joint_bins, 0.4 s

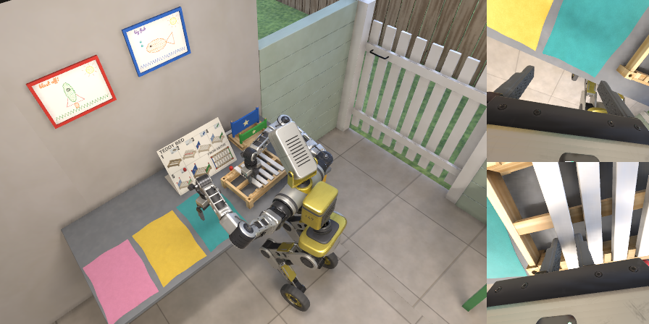R joints 107 12 -90 104 107 -89 99, 343 23 94, 0 0 -100, -12 -99 0, 25. L joints 10 129 11 106 134 -98 19, 308 371 248, 0 0 -100, 0 -100 0, 110. Torso joints 241. Base. Camera -465 918 1606, 46 -48 -75, -77 -63 -7

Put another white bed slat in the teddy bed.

125 128 125 130 124 131 129 45 128 128 128 128 128 128 128 255 128 128 128 128
